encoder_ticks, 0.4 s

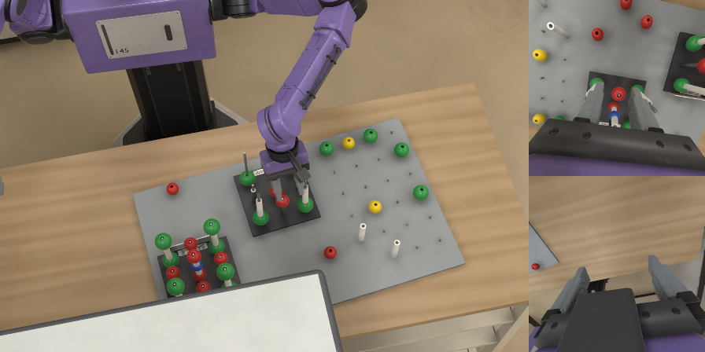R joints 156 -3 -23 77 42 -98 8, 527 -364 1089, 0 0 -100, 0 -100 0, 94. L joints 133 52 53 98 77 91 21, 563 291 975, 25 5 -97, 17 -99 0, 40. Torso joints 649. Base. Camera 1349 203 2542, -47 2 -88, 12 99 -4
3817,2015,1783,2920,2527,930,2139,94,3563,2637,2649,3158,2923,3078,2290,40,649,0,0,2048

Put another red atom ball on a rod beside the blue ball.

3818,2015,1783,2920,2527,930,2138,94,3393,2530,2650,2828,3016,3051,2078,40,648,0,0,2048
